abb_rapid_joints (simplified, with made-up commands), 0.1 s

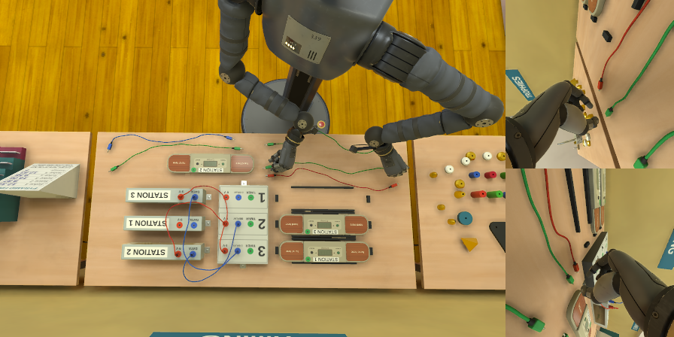R joints 20 0 -88 87 -35 -86 32, 372 81 56, 48 -52 -71, 74 68 0, 10, tips 15 29 124, 15 64 126, 7 44 74, -10 40 66, -21 39 60. L joints -35 68 -36 117 -12 -95 93, 129 512 55, -44 54 -71, -77 -64 -1, 9, tips 15 -30 124, 15 -65 125, 7 -44 74, -10 -40 66, -21 -39 60. Torso joints 806. Base. Camera 588 113 1261, -13 -8 -99, -51 86 0
T_ROB_R: MoveAbsJ [20.4,0.0,-87.8,86.6,-35.0,-86.2,31.8], v10, fine, tool0;
T_ROB_R: g_MoveTo 9.7;
T_ROB_R: Set_thumb [14.8,29.3,124.3];
T_ROB_R: Set_index [15.0,64.3,125.7];
T_ROB_R: Set_middle [6.6,43.7,73.8];
T_ROB_R: Set_ring [-9.8,40.1,65.8];
T_ROB_R: Set_little [-21.4,38.7,59.7];
T_ROB_L: MoveAbsJ [-35.5,67.6,-36.1,117.2,-11.6,-95.0,92.7], v10, fine, tool0;
T_ROB_L: g_MoveTo 9.3;
T_ROB_L: Set_thumb [15.1,-29.8,124.1];
T_ROB_L: Set_index [15.3,-64.6,125.5];
T_ROB_L: Set_middle [6.5,-43.7,73.9];
T_ROB_L: Set_ring [-9.7,-40.3,66.1];
T_ROB_L: Set_little [-21.1,-38.9,59.7];
Set_torso [806.3];
Set_base [0.0,0.0,0.0];

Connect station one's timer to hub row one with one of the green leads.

T_ROB_R: MoveAbsJ [20.3,-0.1,-88.2,85.7,-35.4,-85.6,32.0], v40, fine, tool0;
T_ROB_R: g_MoveTo 10.0;
T_ROB_R: Set_thumb [15.0,29.0,124.3];
T_ROB_R: Set_index [14.9,64.1,125.6];
T_ROB_R: Set_middle [6.5,43.9,73.3];
T_ROB_R: Set_ring [-9.9,40.1,65.8];
T_ROB_R: Set_little [-20.7,38.6,59.5];
T_ROB_L: MoveAbsJ [-35.6,67.1,-36.4,116.4,-12.0,-94.7,92.8], v50, fine, tool0;
T_ROB_L: g_MoveTo 9.2;
T_ROB_L: Set_thumb [15.0,-29.8,124.1];
T_ROB_L: Set_index [15.0,-64.9,125.2];
T_ROB_L: Set_middle [6.4,-43.8,73.5];
T_ROB_L: Set_ring [-9.8,-40.4,65.7];
T_ROB_L: Set_little [-20.9,-39.5,59.7];
Set_base [-0.1,0.0,0.0];
